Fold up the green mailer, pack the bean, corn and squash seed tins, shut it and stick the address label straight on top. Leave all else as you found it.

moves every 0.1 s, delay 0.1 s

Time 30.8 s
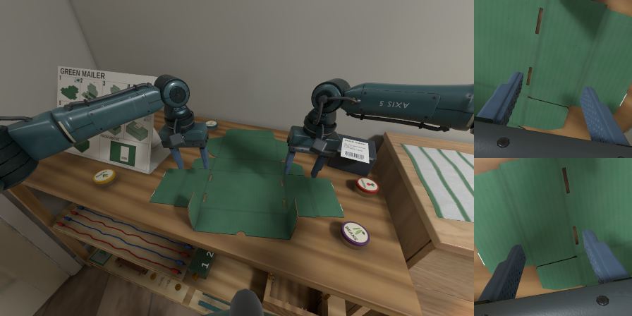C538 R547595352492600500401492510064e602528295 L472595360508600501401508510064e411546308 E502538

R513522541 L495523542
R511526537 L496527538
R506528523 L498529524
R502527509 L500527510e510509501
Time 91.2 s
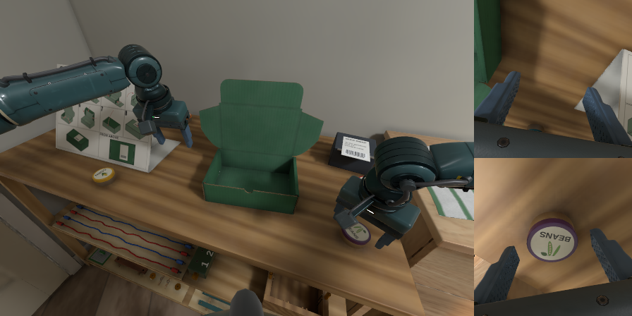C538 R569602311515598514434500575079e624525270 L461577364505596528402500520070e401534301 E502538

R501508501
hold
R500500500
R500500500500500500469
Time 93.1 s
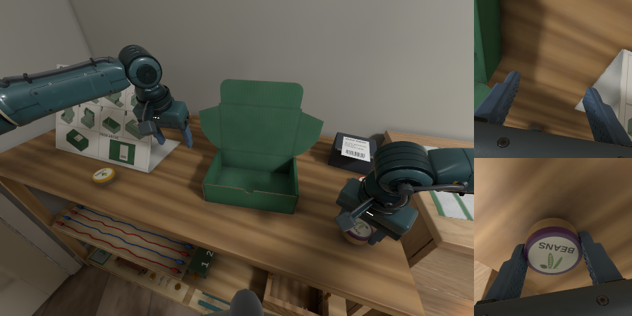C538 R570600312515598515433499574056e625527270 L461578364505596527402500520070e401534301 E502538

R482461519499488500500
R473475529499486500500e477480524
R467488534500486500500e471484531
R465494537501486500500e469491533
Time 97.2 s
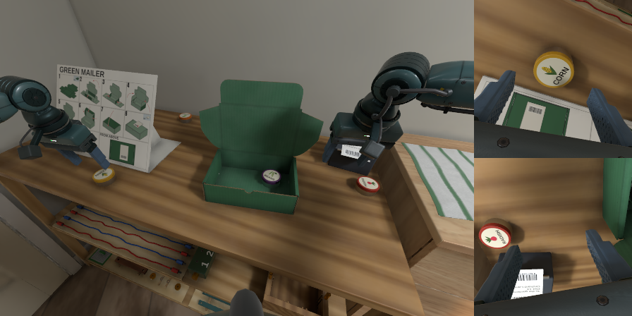C538 R567578343504596527402499519071e619520276 L402590357504598521402500519080e376541274 E502538

L500526508
L500531508
L501528507
L501523505
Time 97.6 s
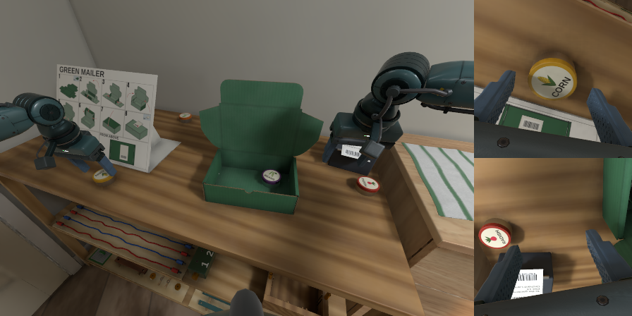C538 R567578343504596527402499519071e619520276 L402600360504598520402500519080e377543276 E502538

L500518504
L500510502
hold
hold
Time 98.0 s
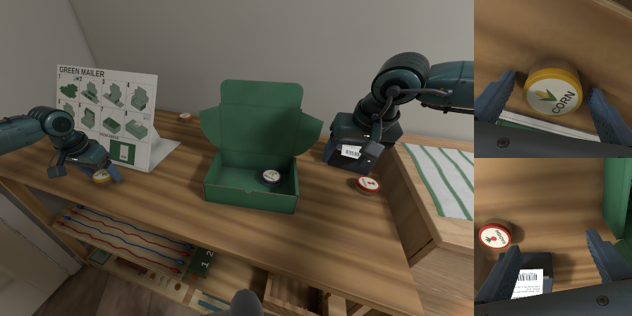C538 R567578343504596527402499519071e619520276 L402607361504598521402500519080e378546278 E502538

L500500499500500500469
hold
L500500500
hold
hold
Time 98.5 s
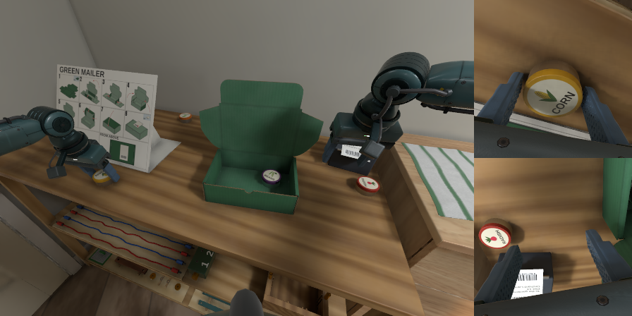C538 R567578343504596527402499519071e619520276 L402607361504598521402500519060e378546278 E502538

hold
hold
hold
L500500500500500500490
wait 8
L500477500
L502455499
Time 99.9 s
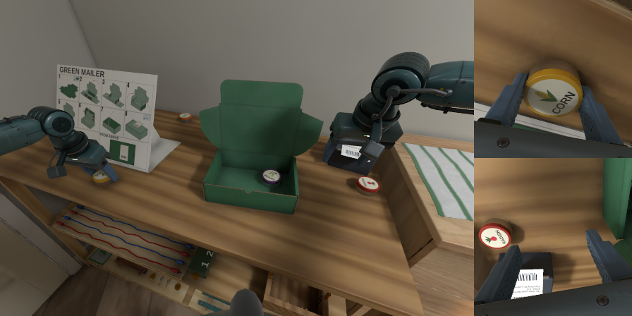C538 R567578343504596527402499519071e619520276 L402606361504598520402500519056e378546278 E502538

L515451498
L529462496e504485505
L542477496
L549490495
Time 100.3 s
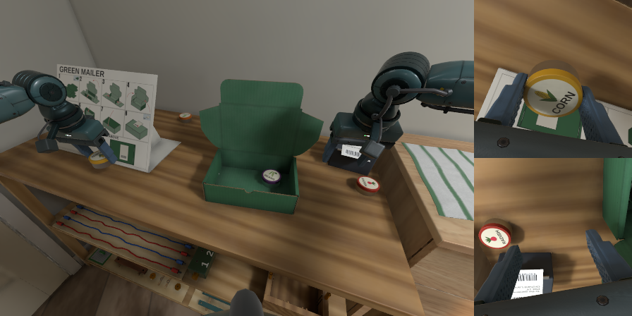C538 R567578343504596527402499519071e619520276 L411587360504598521402500519056e379540279 E502538

L553496494
L553498494
L553498494
L552497495e519493521
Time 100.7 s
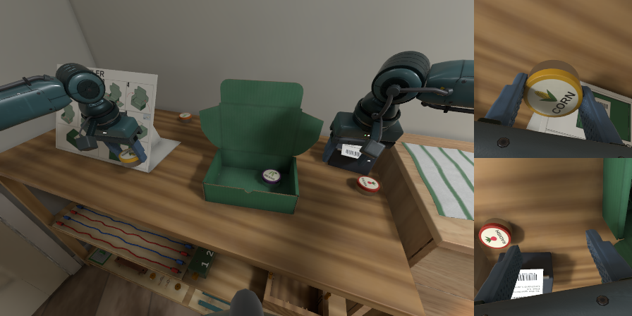C538 R567577343504596527402499519071e619520276 L434585357504598521402499519056e384538286 E502538

L552497495
L554497494
L554497494
L553498494
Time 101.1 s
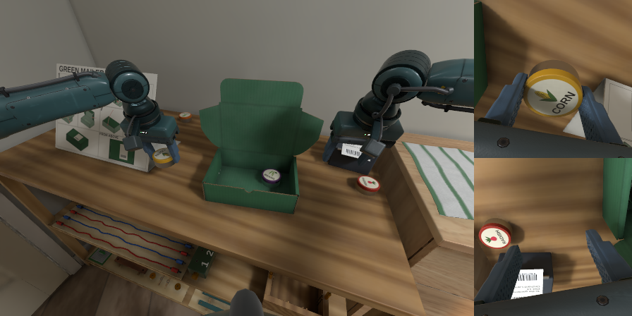C538 R567577343504596527402499519071e619519276 L458583354504598521402500519056e394536296 E502538

L553498494
L552497494e536494521
L553497494e538493519
L553497494e541493517
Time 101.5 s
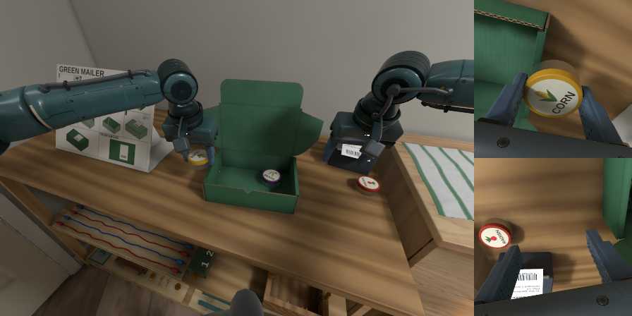C538 R567577343504596527402499519071e619520276 L481583351504598521402500519056e409535306 E502538

R500501500 L553498494e544495515
L552500494e543497512
L546512495
L537527496
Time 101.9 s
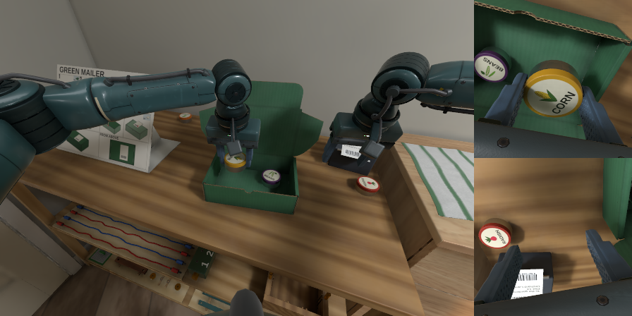C538 R567578343504596527402499519071e619520276 L504583348504598521402500519056e429532313 E502538

L522540498
L508547500
L501541500
L500529500500499500512e500512500
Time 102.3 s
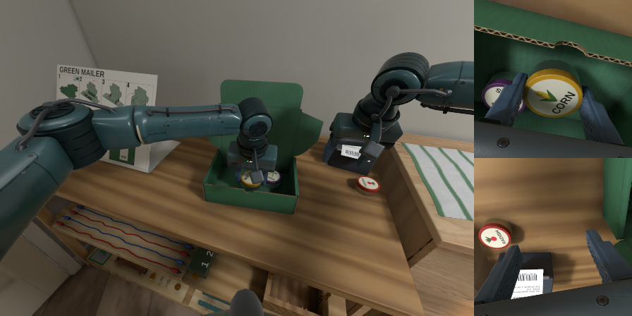C538 R567578343504596527402499519071e619520276 L513601347504598521402500519056e439541315 E502538

L500515500
L499504500500500500500
hold
L500500500
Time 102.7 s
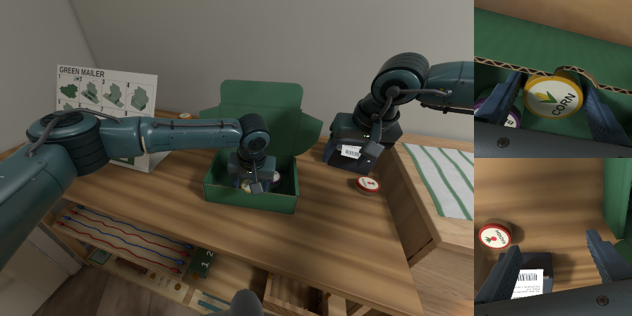C538 R567578343504596527402499519071e619520276 L512607348504598521402500519068e439544315 E502538

hold
hold
hold
L499479497
L498458494
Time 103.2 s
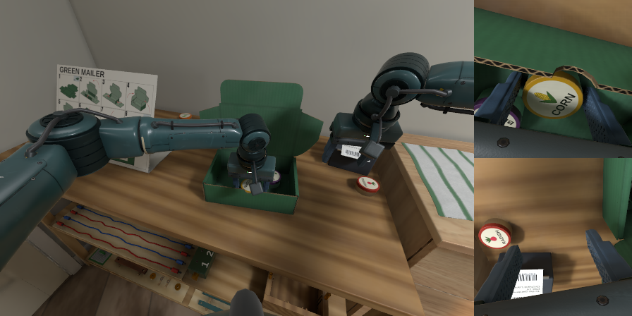C538 R567578343504596527402499519071e619520276 L512606347503598521402500519068e439544315 E502538

L494452492
L488457489e486476496
L477466484499499500500e476480494
L467476480499498500500e465486491
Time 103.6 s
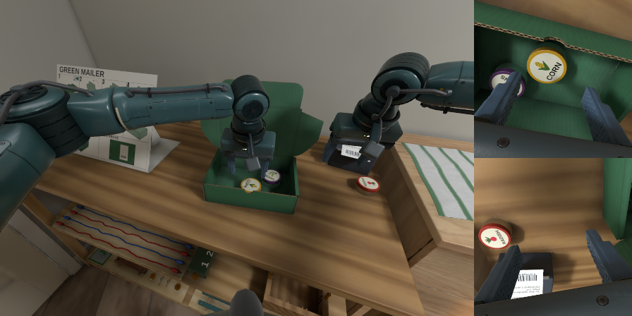C538 R567578343504596527402499519071e619520276 L508585343504598521402500519068e435534314 E502538

L460485478499497500500
L457491477499496500512
L457495477499497501500
L457496478499497501500
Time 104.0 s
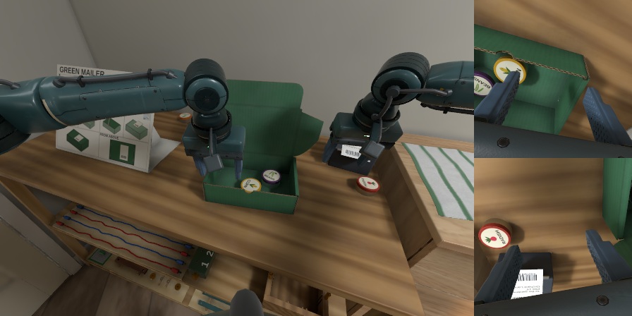C538 R567578343504596527402499519071e619520276 L491579333503598520401500514076e418531309 E502538

L457496477499497500500
L457496477498497500500
L456495477498496501500e462499471
L457495477499496501500e462499467
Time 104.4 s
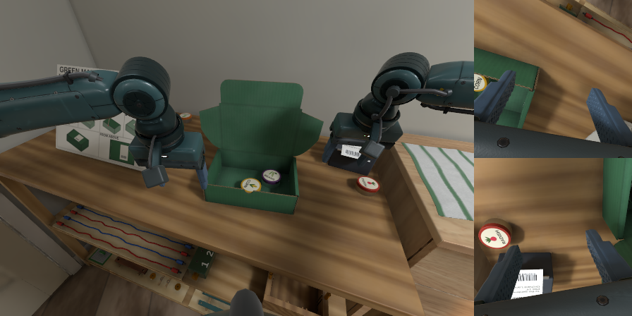C538 R567578343504596527402499519071e619520276 L472577324502598519400501510080e399531300 E502538

L456496476499497501500
L460496478499497501500
L476498487499498500500
L492500496
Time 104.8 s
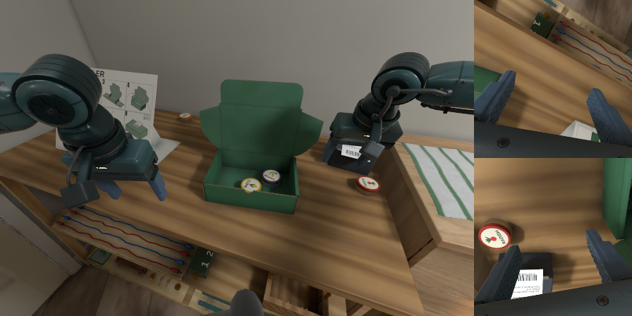C538 R567578343504596527402499519071e619520276 L454575314501598519400500505080e384532284 E502538

hold
hold
hold
B500501494
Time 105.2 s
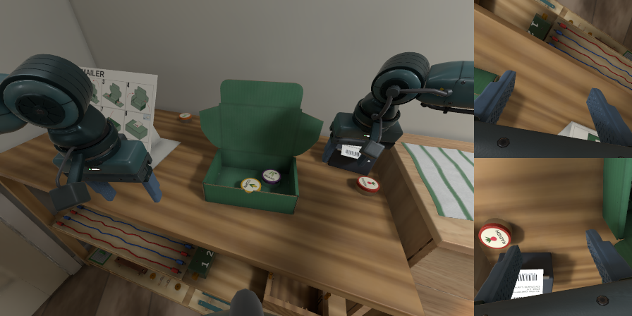C538 R567578343504596527402499519071e619520276 L454575314501598518400500505080e382533282 E502538

B499502484
B498504472
B498505461
B498507451
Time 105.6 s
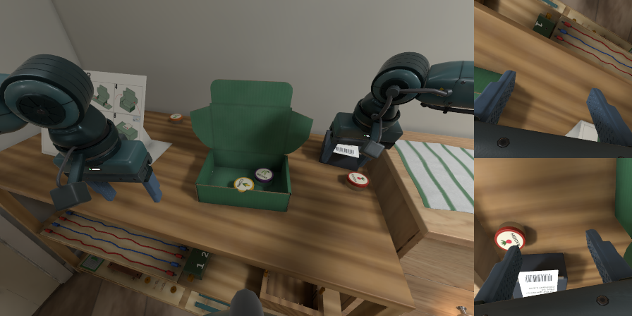C538 R567578343504596527402499519071e618520278 L454575314501598518400500505080e381533281 E502538

B497508443
B497509436
B497510431
B497510427
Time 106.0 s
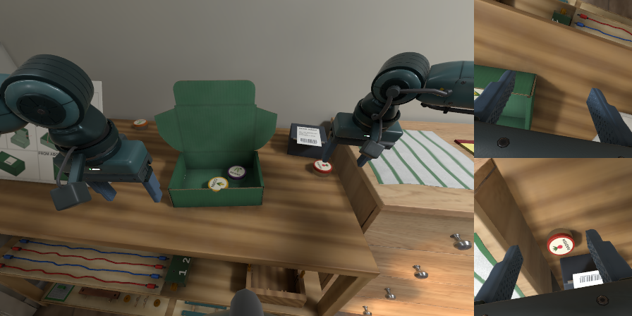C538 R567578343504596527402499519071e618520279 L454575314501598518400500505080e381533279 E502538

L499500500 B496510423
B496511424
B496511426
B497510429
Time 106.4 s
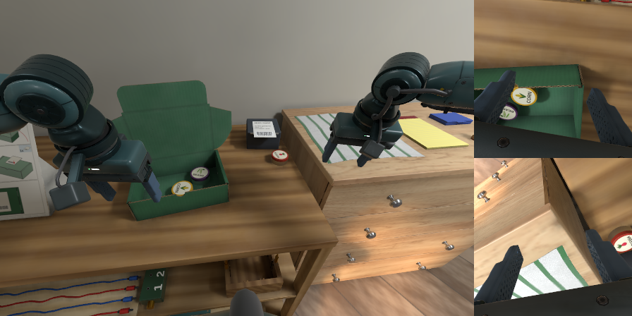C538 R567578343504596527402499519071e618520279 L453575314501598518400500505080e381533279 E502538

B497509432
B497508439
B498508447
B498506457
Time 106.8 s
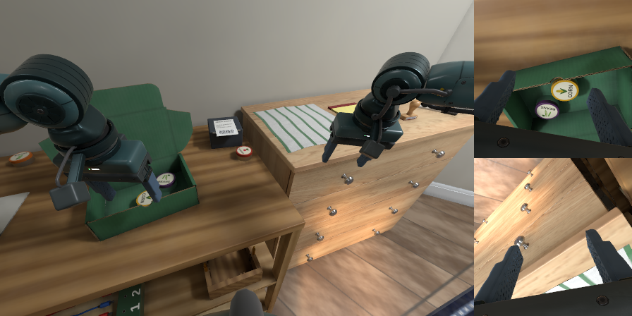C538 R567578343504596527402499519071e618520278 L453575314501598518400500505080e381533280 E502538

B498505466
B499503477
B500501489
hold
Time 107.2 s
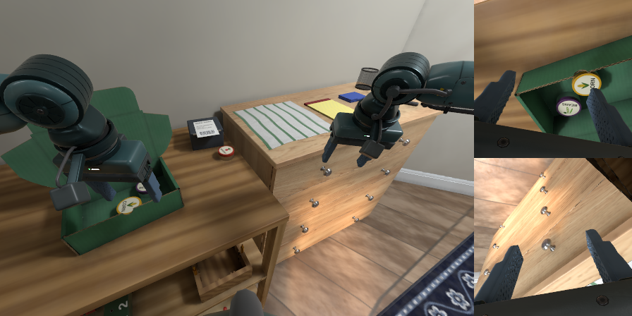C538 R567578343504596527402499519071e619520276 L453575314501598518400500505080e382533282 E502538

hold
hold
hold
hold
E510499
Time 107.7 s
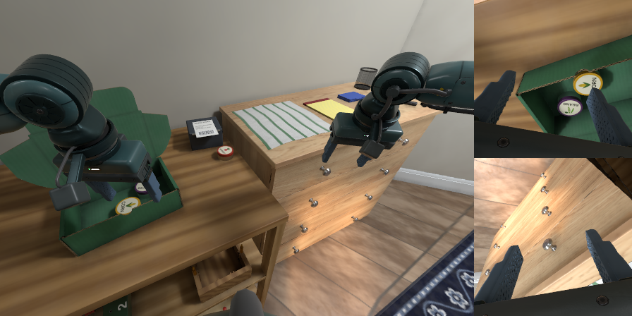C538 R567578343504596527402499519071e619520276 L453575314501598518400500505080e382533282 E502538

E535496
E569492
E599489
E617487
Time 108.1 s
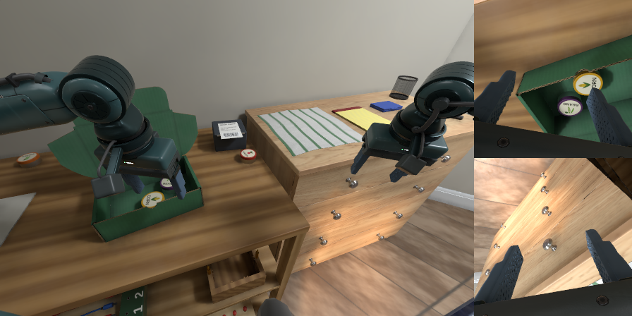C537 R586578330509596526407499536071e625520254 L469575321504598518403500522080e393533303 E513537

E617487
E599489
E567493
hold
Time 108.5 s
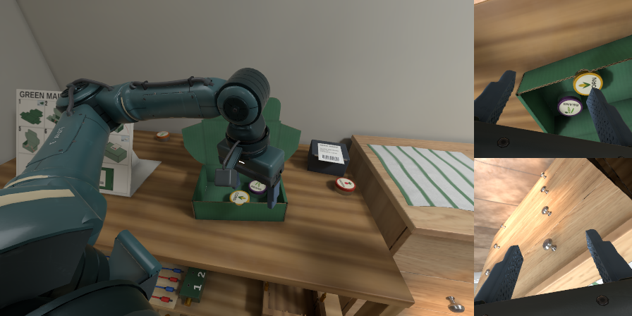C534 R623579279520596519434499575071e622521194 L515577325512598514424500565080e439534344 E540534

hold
hold
hold
hold
hold
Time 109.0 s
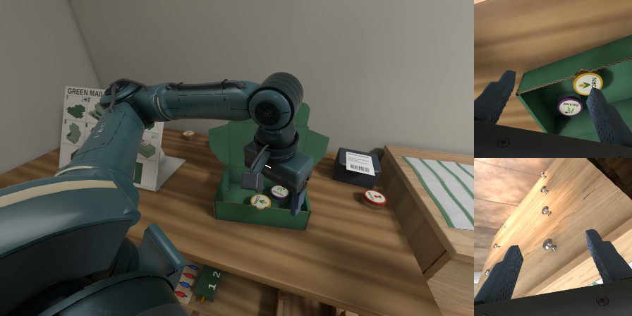C533 R627579269522596517440499580071e619521184 L523577324513598513429500571080e449534349 E545533

L484496514502495499500
L467491529504489498500
L461489534506487498500
L462490534507487498500
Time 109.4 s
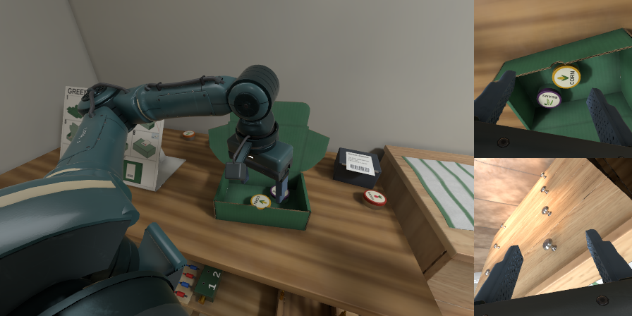C533 R627579269522596517440499580071e619521184 L514574332513597518422499563080e440536346 E545533

L463490534507488498500
L461489535508487498500
L462489535509487498500
L463487535509487497500
